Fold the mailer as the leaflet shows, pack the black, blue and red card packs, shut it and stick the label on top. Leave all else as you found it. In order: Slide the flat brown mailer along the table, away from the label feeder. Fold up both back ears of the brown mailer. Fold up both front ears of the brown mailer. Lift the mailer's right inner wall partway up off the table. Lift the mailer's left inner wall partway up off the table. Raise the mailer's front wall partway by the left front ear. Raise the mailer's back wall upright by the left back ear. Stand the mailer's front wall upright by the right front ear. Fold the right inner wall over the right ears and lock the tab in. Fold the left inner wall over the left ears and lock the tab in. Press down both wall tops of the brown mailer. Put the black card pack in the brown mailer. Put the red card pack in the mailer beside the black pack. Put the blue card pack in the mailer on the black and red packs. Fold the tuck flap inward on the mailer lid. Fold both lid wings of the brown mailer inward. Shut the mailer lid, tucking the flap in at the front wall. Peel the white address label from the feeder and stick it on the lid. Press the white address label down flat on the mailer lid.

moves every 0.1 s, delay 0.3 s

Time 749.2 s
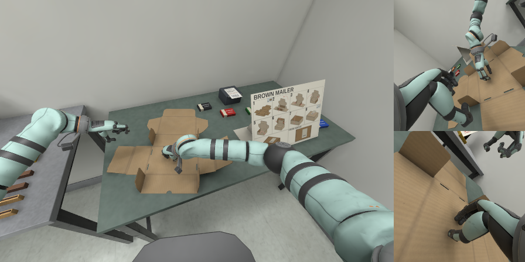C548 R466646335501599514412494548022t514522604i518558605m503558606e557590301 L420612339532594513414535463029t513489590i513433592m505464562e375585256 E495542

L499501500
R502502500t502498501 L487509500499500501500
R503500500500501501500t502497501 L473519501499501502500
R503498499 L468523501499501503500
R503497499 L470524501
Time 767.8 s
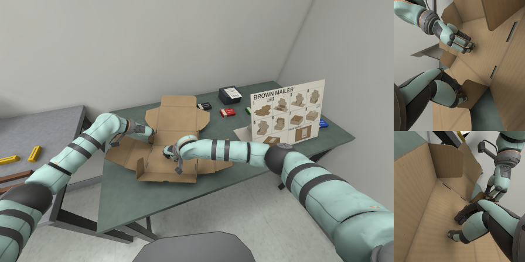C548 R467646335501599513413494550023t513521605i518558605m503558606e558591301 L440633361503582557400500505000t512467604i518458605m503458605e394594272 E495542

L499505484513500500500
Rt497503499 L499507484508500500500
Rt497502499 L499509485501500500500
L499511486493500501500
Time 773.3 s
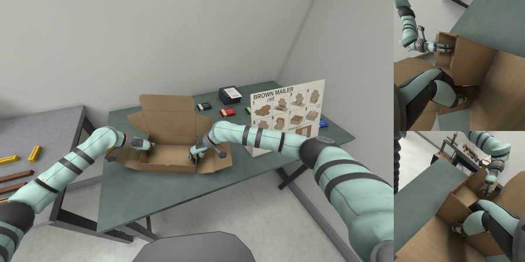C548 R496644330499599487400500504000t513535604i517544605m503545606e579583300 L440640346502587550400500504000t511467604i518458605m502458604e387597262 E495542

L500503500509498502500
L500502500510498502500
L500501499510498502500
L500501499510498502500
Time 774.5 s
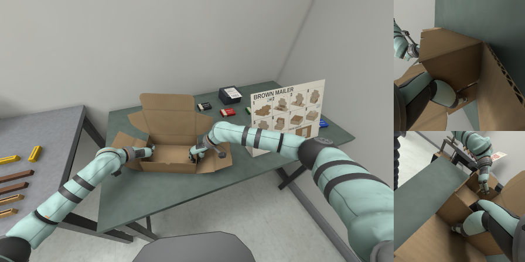C548 R496645331499599487400500504000t514535604i517544605m505544606e579583300 L440640346491558581400493494000t512468604i518459605m501458604e388608246 E495542

R500496501t500510497i500494498m500496498
R499489501t500499500i500501500m501500500
R498481500502501500500t501499500m502501500
R499473500507503500500t501499500i500502500m501502500
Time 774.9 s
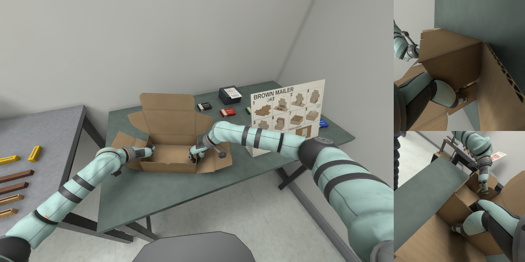C548 R496645331500599487400500504000t513535604i517544605m502544606e579583300 L440640346491558581400493494000t512468604i518459605m503458605e388608246 E495542

R501469501513506499500t500499499i500502499m501503499
R503467502516507500500t500495499i500506500m501507499
R506469502515508501500t499488499i500512500m500511499
R520476502510509504500t499489500i500510501
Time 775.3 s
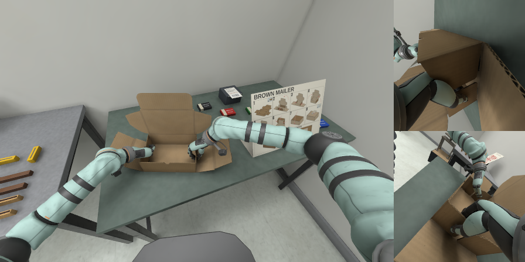C548 R496636331500600495400500508002t514532605i518546605m504547606e581578300 L440640345491558581400493494000t512468604i518459605m503459604e388608245 E495542

R536484502505510507500t499493500m499506500
R547492502501510509500
R551497502498510510500
R551499502497510511500
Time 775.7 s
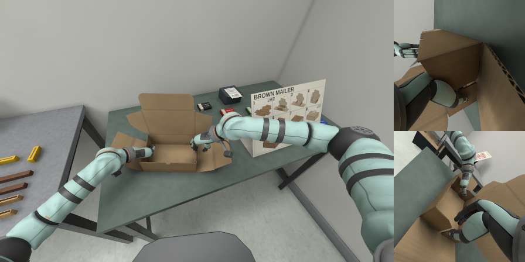C548 R502624333497599514402494521022t513522604i518556605m504557605e591571298 L440640345491558581400493494000t512468604i518459605m503459604e388608245 E495542

R550500501497509512500 Lm501511493
R547504500498507513500
R543510500501506513500
R534518499504504514500
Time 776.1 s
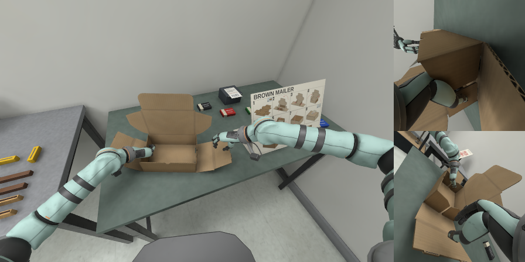C548 R524623334482598513409479536024t513521604i518557605m504558605e609567284 L440640345490558581400492494000t512468604i518459605m503459604e388608245 E495542

R524525499507502515500
R512530499508501514500
R502530498507501513500
R498518498504500508500
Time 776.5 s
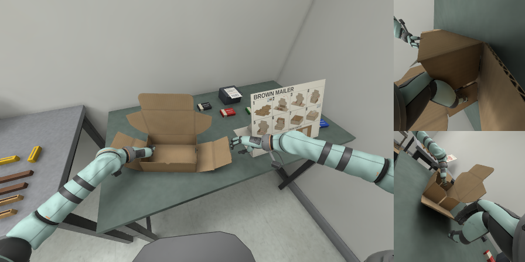C548 R540629334463591518418459541024t513521604i518557605m504558605e619573267 L440640345490558581400492494000t512468604i518459605m504459604e388609245 E495542

hold
R498500499 Lt506465479i497522487m500512492
hold
R498498500t500497500i500503500m500502500 L500500499501499500500
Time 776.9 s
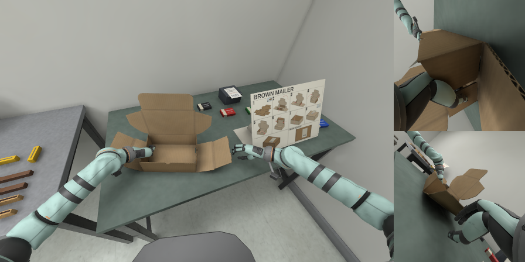C548 R542638335450583525426444538024t513521604i518557605m504558605e614595255 L440640345490558581400492494000t512468604i518459605m504459604e388609245 E495542

R491492505501498502500t500492500i500508500m500508500 L500499499501498500500
R482485509502496504500t500487500i500514500m500513500 L500498499501497500500
R476481507502494505500t500487500i500513500m500513500 L499498500
R474480502502494505500
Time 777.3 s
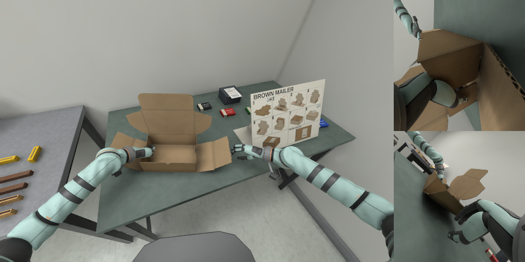C548 R541639335450583525426444538025t513521604i518558605m504558605e614595255 L440640345490558581401492493000t512468604i518459605m504459604e388609245 E495542

R472482500502494504500e491501515
R470486499502492504500m500502500e488502517
R468490500502491504500 L500499499
R467492500501491504500 Li497521488m501511492
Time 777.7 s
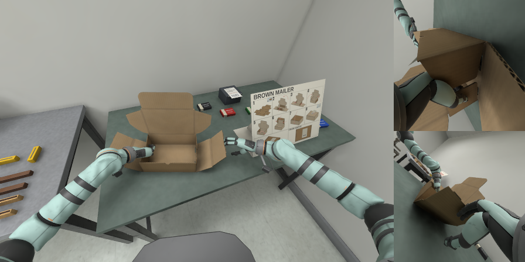C548 R531631338443578523428438530052t512507604i518572605m504572605e610597261 L440640345488558581401493490000t512468604i518459605m504459604e389610244 E495542

R467494500501489504500m500501500
R467496500501487504500
R469496500501489503500e472511518
R472496500500492501500e476508514
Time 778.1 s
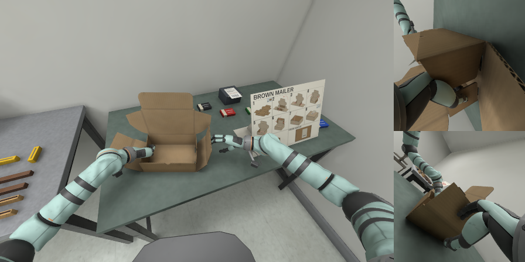C548 R517627338435574517428433520055t512506604i518573605m504573605e603600269 L440640345488558581401493490000t512468604i518459605m504459604e389610244 E495542

R475499500500496499500e482503513
R477501500500499497500e487499512
R478504499499500492500e491493514
R480506499499500487500i501502500e494485519
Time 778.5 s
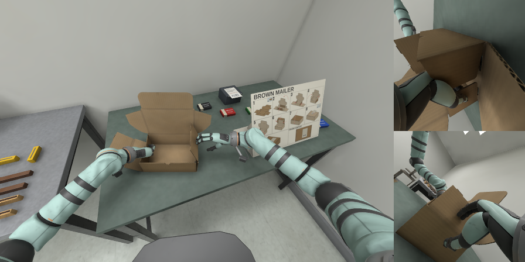C548 R502625338430571506429430506055t512505604i517572605m504574605e592604276 L440640345488558581401493490000t512468604i518459605m503459604e389610244 E495542

R484506499501501485500e497479521
R488506499503501483500i500501500
R492504499504501482500
R495504498505501483500m500499500 Lm501510494
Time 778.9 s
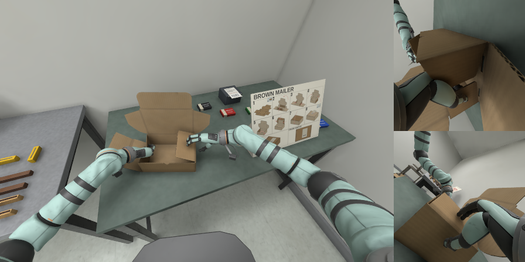C548 R493628338441581505420441507055t512505604i518573605m504573605e587601283 L440640345488558581401493490000t513468604i518459605m503459604e389610244 E495542

R496505498506501483500i500499500
R496505498506501483500
R497507498506502483500 Lm501511492
R497509498506503483500
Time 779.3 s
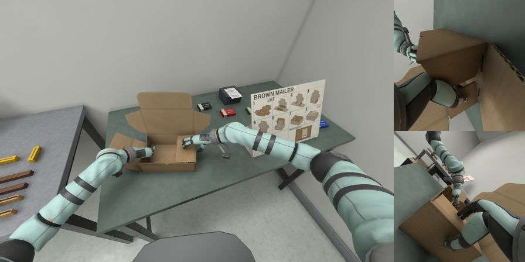C548 R491632338464592512407463505055t512505604i518574605m504574605e588589292 L440640345488558581401493490000t513468604i518459605m504459604e389610244 E495542

R497512499506503483500
R497514499506503485500 Lm501510494
R499509499503502491500
R501502499501501497500
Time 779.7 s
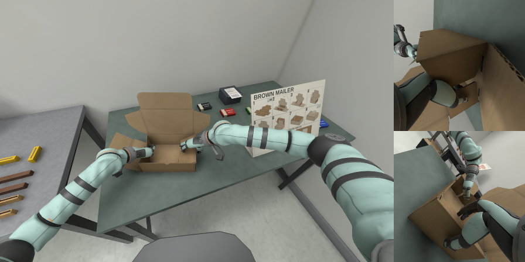C548 R490636338489597522401487506055t512505604i518573605m504573605e583579299 L440640345488558581401493490000t513468604i518459605m503459604e390610244 E495542

Li497521489m501511493
hold
hold
Lm501510493
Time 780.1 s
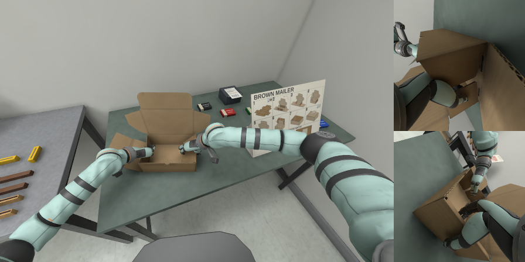C548 R490639338500597526400498508055t512505604i518574605m504573605e579579301 L440640345488558581401493490000t513468604i518459605m504459604e390610244 E495542

R500500500t500504500m500497500 Lm502509494
R499501501500499500500t500506500m500495500
R499501501500498500500m500498500 Lm501511493
R500502501t500501500i500499500m500501500 Lm502509494
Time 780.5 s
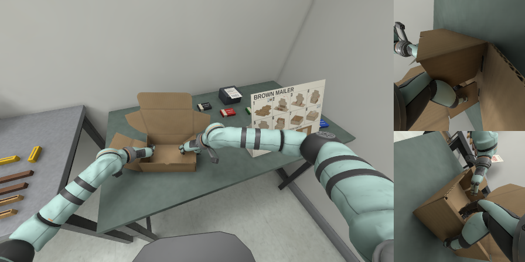C548 R490639338500597526400498508055t512505604i518574605m504573605e579579301 L440640345488558581401493490000t513468604i518459605m504459604e390610244 E495542

R502503500t500508500i500495500m500498500
R503502499
R503501499m500496500
R504500500500500501500i500495500
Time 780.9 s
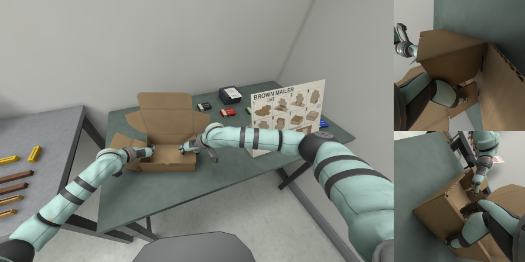C548 R489640339500597526400498506051t513508604i518573605m504571605e578579302 L440640345488558581401493490000t513468604i518459605m503459604e390610244 E495542

R504499500499499502500t501505500i500495500m500496500
R504498499498499504500t501505500i500494500m500495500
R504498499498499506500t501505499m500495499
R505497500498498507500t501507499i500493499m500495499
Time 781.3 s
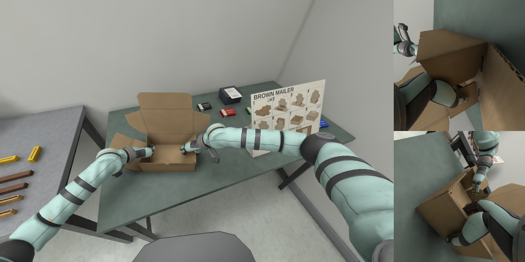C548 R491641339499597526400497506043t512514604i518570605m504569605e579579301 L440640345488558581401493490000t513468604i518459605m503459604e390610244 E495542

R505497500497498508500t501508499i500493499m500494499
R505498499497498508500t500508499i500493499m500494499
R505497500497499507500t500509498i499493499m500494499
R504497500498500506500t500510498i499492499m500494499
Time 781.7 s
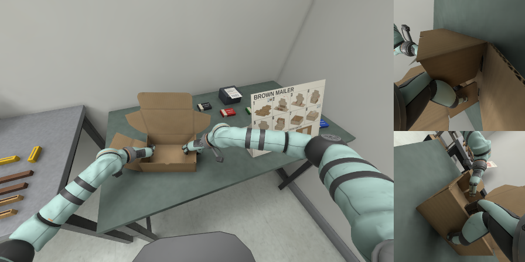C548 R492640339491597523401490504036t513517604i518567605m504566605e582580300 L440640345488558581401493490000t513468604i518459605m503459604e390610244 E495542

R504497499499499505500t500510498i500492499m500494499
R504497499499499504500t500510498i500492499m500494499
R503498499499500503500t500511498i500492499m500494499
R502498499499500502500t500511497i500492498m500493498
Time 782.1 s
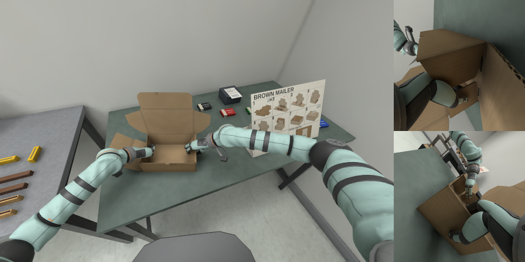C548 R493640339479596518402478503025t513523603i517560605m504561604e585582297 L440640345488558581401493490000t513468604i518459605m503459604e389610244 E495542

R501498499499500502500t501513496i500490498m500492498
R501498499499499502500t501514496i500489498m500491498
R501497499499499502500t501515495i499489497
R500497499499500502500t501517494i499488496m500491497
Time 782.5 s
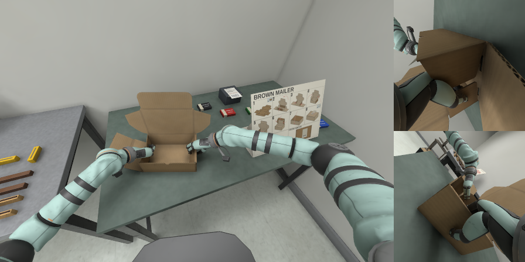C548 R494640339475595516403474503020t513526603i518558605m504558605e587584295 L440640345488558581401493491000t513468604i518459605m503459604e389610244 E495542

R501498499500500502500t501519494i499487496m500490497
R501498499500500502500t502520493
R500498499500500500500
R499500499502501495500t502522492i500486496m501489496e497487509
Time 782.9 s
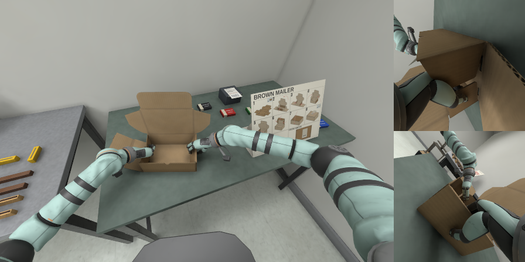C548 R494639339472595514404472502018t513526604i517556605m503557605e587585294 L440640345488558581401493491000t513468604i518459605m503459604e389610244 E495542

R498502498504502490500t502523491i500485495 Lt505465479i497520489m501510493
R498502498505502488500
R498504498505503487500t503525489i499485494
R498506498504503487500t503527489 Lm501511492
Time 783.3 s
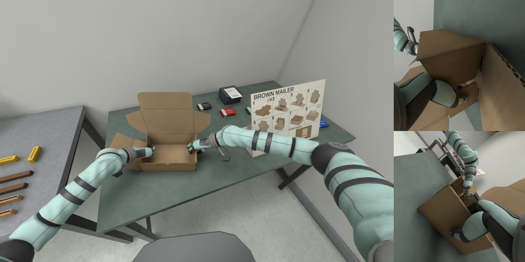C548 R494640339477596517403476503017t512526604i518556605m503556605e587583296 L440640345488558581401493491000t513468604i518459605m503459604e389610244 E495542

R499507498504502488500t503528488i499485495
R500507499503501492500t504530486
Li497519490m501510494
Rt504532485i500485495m500490497
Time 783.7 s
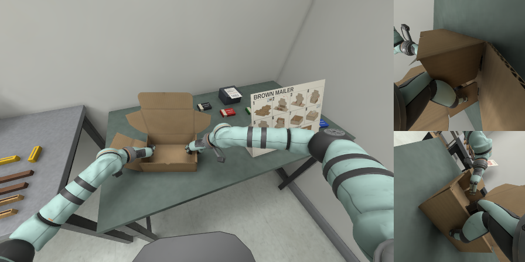C548 R494640339495597525400493505017t512524604i517554604m504555604e583576301 L440640346488558581401493490000t512468604i518459605m503459604e390610245 E495542

Rt504533484i500484495
R502506499499500499500t505534483i500483494m500489496 Lm501512492
R503504500497499504500
R504502500495498510500t505535482
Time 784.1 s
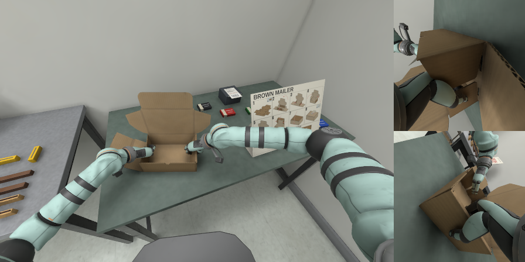C548 R493640339499596527400497506017t512524604i517554604m504555604e581575302 L440640346488558581401493491000t512468604i518458605m504459604e389610245 E495542

R504500500494498512500 Lm501510494
R503498500494498512500
R503496500495498513500t505533483i500481493m501487495
R502494500496498513500 Lm501511493
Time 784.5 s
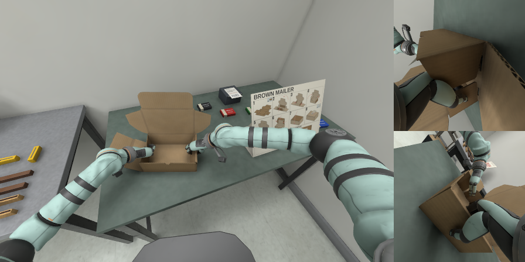C548 R494640339488597522401487504017t512525604i516555604m503555604e584576301 L440640345488558581401493491000t512468604i518458605m503459604e389610245 E495542

R501495500498499508500
R500497499499500502500t505529485i501481492m501487494
R498501499502501495500 Lm501509494
R497503499504502489500
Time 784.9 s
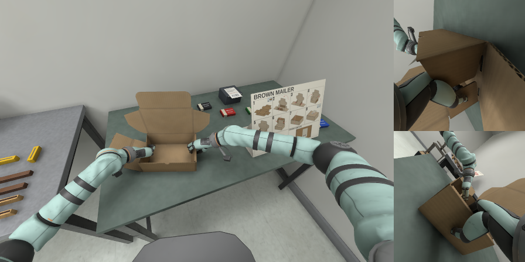C548 R494639339470594514405470502012t511529603i516554604m503555605e587583296 L440639345488558581401493490000t512468604i518458605m503459604e389610244 E495542

R497503498505503487500t504529485i500483493m500488495
R497503497505503487500 Lm501511493
R497503497505502486500
R498505498505502487500e485491509
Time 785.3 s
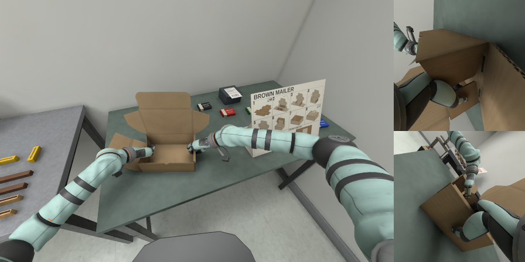C548 R494640339480596518402479503005t513532602i517549603m504550603e586579298 L440640345488558581401493490000t513468604i518458605m504459604e389610244 E495542

R499504499503502492500 Lm501509494
R500504499
Ri498487494m500491497
Lm501511493
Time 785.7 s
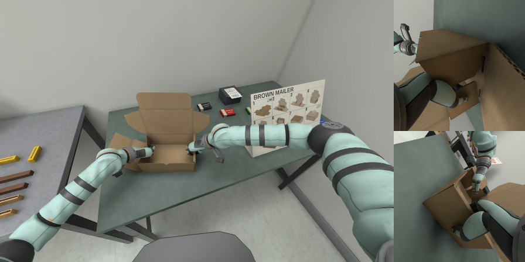C548 R494641339498597526400497506003t512532602i519547603m504549603e581572303 L440640346488557581401493490000t513468604i518458605m503459604e389610245 E495542

hold
Lt503473487i498515493m500509495
Rt505529484i497487495 L501495500t501490497i499505498m501503499
L502490500t500501500i500499500m500499500
L502484500
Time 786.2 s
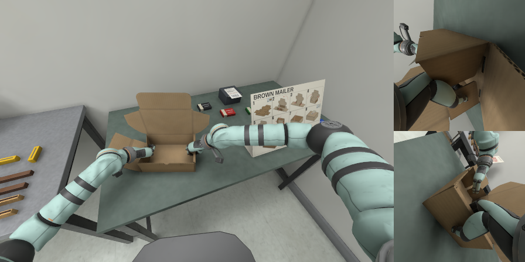C548 R494641339499597526400498506003t512532602i520547603m503549603e580571304 L440640346488557581401493490000t513468604i518458605m503459604e389610245 E495542

L502481499499499500500t500501499i500498500m499498499
L500483499493499498500t500502499i500498500m500498499
L497487499486499497500t500505500i500493500m500494500
L496489499482499496500t499511500i500486500m500488501
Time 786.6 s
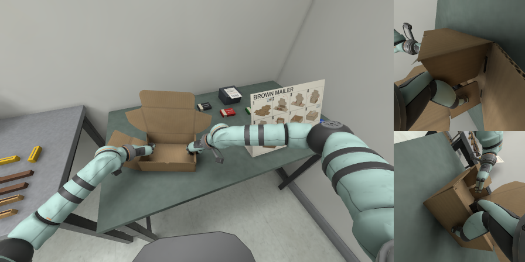C548 R494641339499597526400498506003t512532603i518547603m503549603e580571304 L440635346488557581401493490001t513470605i518456606m504457604e389609245 E495542

L496490499482499495500m500488501
L496490499482498495500t500505500i500492499m500491501
L496489499482498496500
L495490499482499496500t500499501
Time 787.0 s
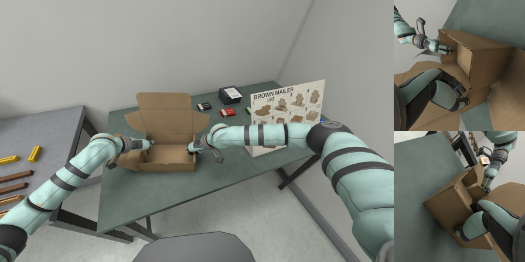C548 R494641339499597526400498506003t512532602i518547603m503549603e580571304 L439630345490574567401496490016t513477604i518447606m504449604e385603252 E495542

L496490499482499495500t500499500
L496490499482498495500t500499500m500499500
L494490499482498495500i500500501
L484489498484496493500
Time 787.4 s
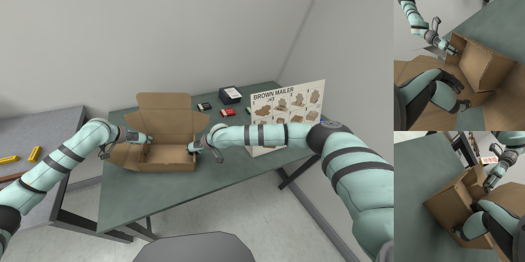C548 R494641339499597526400498506003t512532602i518547603m503549603e580571304 L438627344493588547401499488025t513480604i518442605m504443605e383594260 E495542

L472489497488492491500
L461489496492489490500
L454489495495487489500
L452490494497486488500
